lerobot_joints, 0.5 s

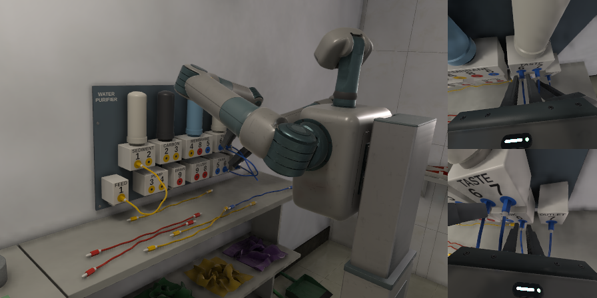R joints 103 60 -118 125 -127 41 -90, 626 -232 134, 56 35 -75, 2 -91 -41, 21. L joints 108 -3 -101 94 -107 76 -76, 629 -176 235, 54 -9 -84, 0 -99 11, 21. Torso joints 726. Camera -341 969 590, 63 -74 -25, -75 -66 6
{"right_j1.pos": 103.3, "right_j2.pos": 59.8, "right_j3.pos": -117.6, "right_j4.pos": 125.2, "right_j5.pos": -127.0, "right_j6.pos": 41.4, "right_j7.pos": -90.2, "right_grip.pos": 16, "left_j1.pos": 108.1, "left_j2.pos": -3.3, "left_j3.pos": -100.6, "left_j4.pos": 94.4, "left_j5.pos": -106.8, "left_j6.pos": 76.4, "left_j7.pos": -76.3, "left_grip.pos": 16, "t1.pos": 725.5}

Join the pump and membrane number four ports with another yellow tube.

{"right_j1.pos": 118.4, "right_j2.pos": 63.0, "right_j3.pos": -116.3, "right_j4.pos": 131.0, "right_j5.pos": -112.8, "right_j6.pos": 53.7, "right_j7.pos": -89.4, "right_grip.pos": 16, "left_j1.pos": 109.3, "left_j2.pos": 1.4, "left_j3.pos": -100.1, "left_j4.pos": 102.0, "left_j5.pos": -107.7, "left_j6.pos": 78.6, "left_j7.pos": -67.3, "left_grip.pos": 16, "t1.pos": 724.9}
